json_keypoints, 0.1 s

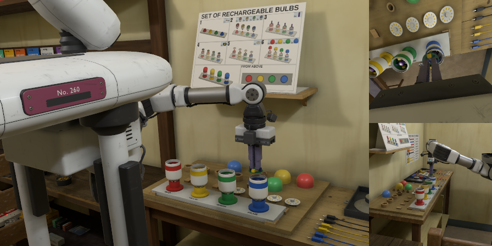R 667 -157 973, 0 0 -100, 0 -100 0, 7. Base. Camera -325 -634 1378, 78 58 -23, 58 -81 -6
{"arm": {"points": [667.0, -157.3, 1092.5, 666.7, -143.7, 972.6, 666.8, -170.5, 972.5]}, "base": [0.0, 0.0, 0.000]}

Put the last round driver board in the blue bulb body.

{"arm": {"points": [662.3, -167.1, 1081.5, 661.8, -152.8, 961.5, 662.0, -181.8, 961.5]}, "base": [0.0, 0.1, 0.000]}
